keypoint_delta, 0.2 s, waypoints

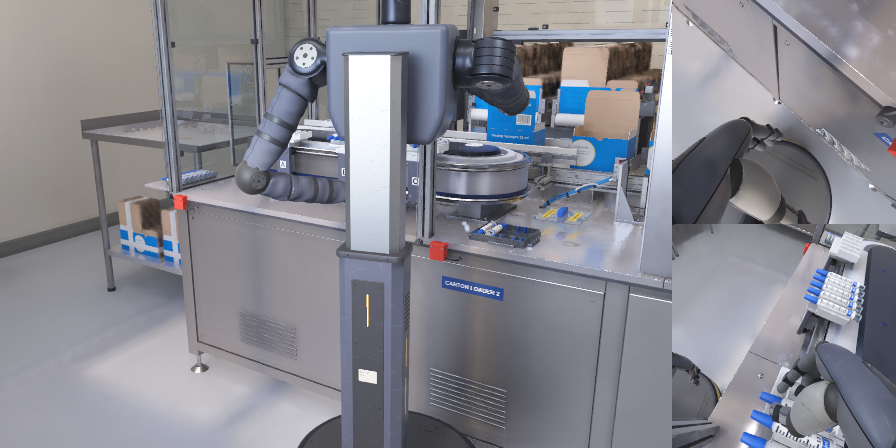R 253 322 2112, -1 91 -41, -80 24 55, 4, tips 14 33 124, 16 61 125, 6 43 74, -10 40 66, -22 39 60. L 134 651 1860, 61 72 -32, 37 -62 -69, 96, tips 15 12 123, 21 -106 124, 4 -106 125, -13 -107 122, -28 -104 102. Base. Camera 1416, 0 28 96, 100 2 0

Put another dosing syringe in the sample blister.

R501513500503500498495502503t500500500i499500500m500500500l500500500 L500500500 B500500500
